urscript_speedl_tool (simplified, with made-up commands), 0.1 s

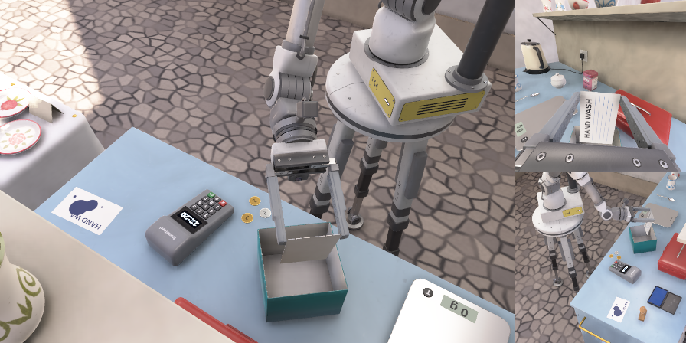R 78 515 326, 11 25 -96, -99 0 -12, 76. Camera 1593, 0 76 65, 100 0 0

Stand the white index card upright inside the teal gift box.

speedl(in_tool([-0.082, -0.001, 0.052, 0.00, 0.00, 0.00]), a=5)
rq_move(19)
